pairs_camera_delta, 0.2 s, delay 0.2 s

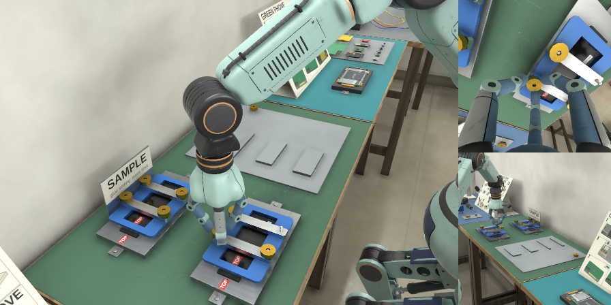R -18 141 684, 3 83 56, 90 22 -37, 25, tips 0 -21 145, 19 9 146, -16 11 145. Base. Camera 554, -2 -83 -56

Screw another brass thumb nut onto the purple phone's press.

position x=+0 y=+0 z=+0 rotation rx=-0.8 ry=-28.2 rz=-19.0 grip=-3 thumb thumb_x=+0 thumb_y=+0 thumb_z=+0 index index_x=+0 index_y=+0 index_z=+0 middle middle_x=+3 middle_y=-1 middle_z=-1 | base forward=+0 left=+0 turn_left=+0.0
